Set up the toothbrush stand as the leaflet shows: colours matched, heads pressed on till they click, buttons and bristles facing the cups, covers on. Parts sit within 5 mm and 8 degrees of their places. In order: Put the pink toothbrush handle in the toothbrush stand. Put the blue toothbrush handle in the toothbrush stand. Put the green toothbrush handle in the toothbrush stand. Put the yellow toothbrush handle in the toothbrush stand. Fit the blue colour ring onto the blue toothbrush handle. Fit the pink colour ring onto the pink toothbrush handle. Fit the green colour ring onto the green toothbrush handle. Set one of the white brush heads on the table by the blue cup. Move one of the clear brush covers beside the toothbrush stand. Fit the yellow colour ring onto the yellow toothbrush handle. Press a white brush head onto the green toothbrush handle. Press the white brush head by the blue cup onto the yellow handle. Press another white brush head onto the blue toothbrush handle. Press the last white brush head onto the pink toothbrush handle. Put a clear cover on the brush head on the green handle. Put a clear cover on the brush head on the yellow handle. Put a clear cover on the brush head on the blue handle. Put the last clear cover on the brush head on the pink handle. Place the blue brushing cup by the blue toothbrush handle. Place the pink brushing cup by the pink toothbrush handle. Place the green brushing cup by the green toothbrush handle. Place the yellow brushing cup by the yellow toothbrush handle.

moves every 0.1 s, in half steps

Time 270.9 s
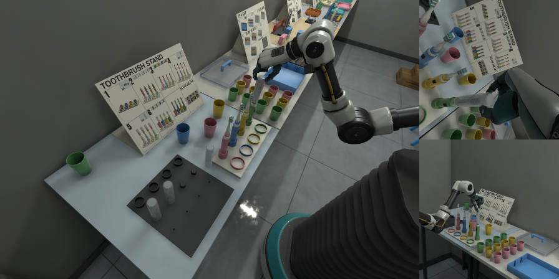C549 R556598416500594534401497510014t515528624i516567625m507545562r490542556l478541551e626604364

R501510498
R501510498
R501510498
R502510497
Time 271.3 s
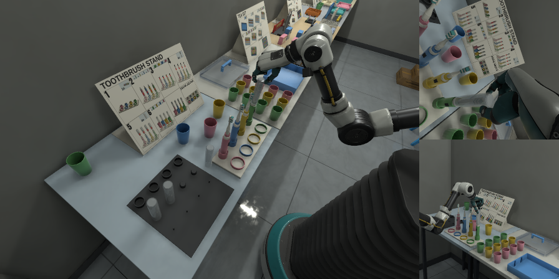C549 R556601416500594534401497510014t515527625i516567625m507545562r490542556l478541551e627606364

R501508496
R501508496
R499510497
R501508498
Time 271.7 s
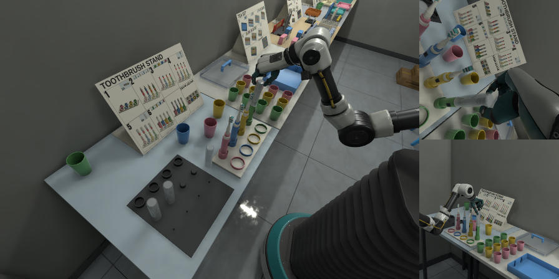C549 R556603416500594534401496510014t515527625i516567625m507545562r490542556l478541551e628607363

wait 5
R502498497
hold
hold
hold
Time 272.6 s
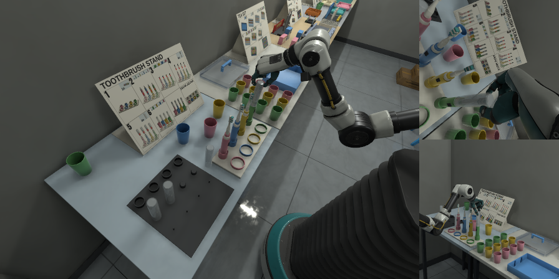C549 R556604416500594534401496510014t515527625i516567625m507545562r490542556l478541551e629608363

Rt501508498i500492498
Rt500502500i500498500
Rt500499500i500501500
R501498498t500497500i501503500
Rt500494500i500505500m500500501
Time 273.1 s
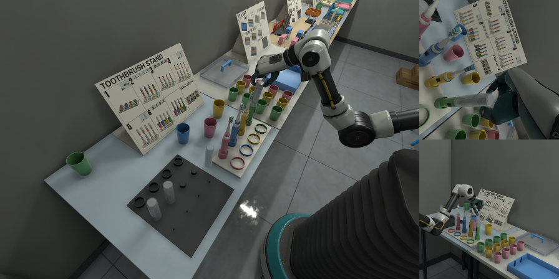C549 R556604416500594534401497510016t515526625i516569625m507545562r490542556l478541551e629608363

Rt500493500i500507500m500499505r500498503l501498503
Rt500495500i499504500m500499506r500498506l500498505
Rt500498500m500500506l500499504
R502494497t500497500i499502500m499500506l500500502
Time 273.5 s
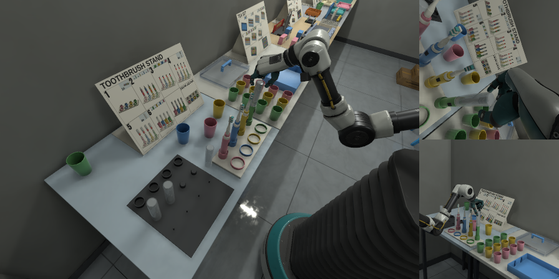C549 R556604416500594534401497510025t515519625i515575625m507544569r490540561l478540555e629608363

R501484496m499499505r500500502l500500502
R499472497i500502500r500500502
R499456497m500500502r500500502l500500502
R501450498r500500502
